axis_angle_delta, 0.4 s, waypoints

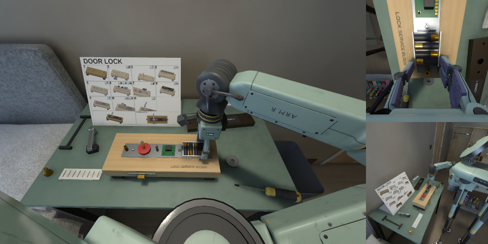R 500 63 121, 0 0 -100, 94 34 0, 58. Base. Head 22 48. Camera 229 29 533, 62 25 -74, 37 -93 0

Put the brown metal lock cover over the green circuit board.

position: 4.1 -0.6 2.5; rotation: 0.00 -0.07 1.00 1.5
base: 0.0 0.0 0.0
head: -0.2 -0.1
